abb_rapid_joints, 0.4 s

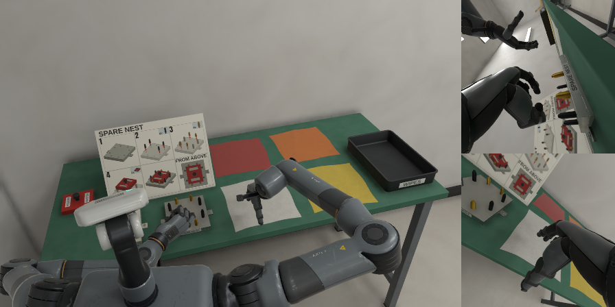R joints 60 106 -56 119 -90 51 -153, 501 -265 922, 0 0 -100, 99 17 0, 96, tips 17 -13 122, 29 106 123, 6 107 125, -18 107 121. L joints 44 55 -78 128 -48 -57 35, 513 1 909, 98 12 -18, -18 93 -32, 9, tips 17 -28 108, 26 -64 109, 6 -43 74, -13 -40 66. Torso joints 519. Base. Camera -386 -205 1778, 82 1 -58, -2 -100 -6
T_ROB_R: MoveAbsJ [59.8,105.6,-56.0,119.2,-90.1,51.1,-153.0], vmax, fine, tool0;
T_ROB_R: g_MoveTo 96.0;
T_ROB_R: Set_thumb [16.8,-12.7,121.9];
T_ROB_R: Set_index [29.1,106.0,123.5];
T_ROB_R: Set_middle [5.6,107.0,124.6];
T_ROB_R: Set_ring [-18.0,106.8,121.1];
T_ROB_L: MoveAbsJ [43.6,54.9,-78.4,127.9,-47.7,-57.4,35.1], vmax, fine, tool0;
T_ROB_L: g_MoveTo 9.1;
T_ROB_L: Set_thumb [17.2,-28.2,107.9];
T_ROB_L: Set_index [25.5,-64.2,108.9];
T_ROB_L: Set_middle [5.6,-43.5,74.4];
T_ROB_L: Set_ring [-13.1,-39.8,66.1];
Set_torso [518.7];
Set_base [0.0,0.0,0.0];

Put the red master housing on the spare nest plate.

T_ROB_L: MoveAbsJ [44.4,55.5,-77.2,130.2,-45.0,-58.2,32.9], vmax, fine, tool0;
T_ROB_L: g_MoveTo 9.4;
T_ROB_L: Set_thumb [17.3,-28.0,107.9];
T_ROB_L: Set_index [26.0,-64.4,108.9];
T_ROB_L: Set_middle [5.6,-43.5,74.5];
T_ROB_L: Set_ring [-13.3,-39.8,66.2];
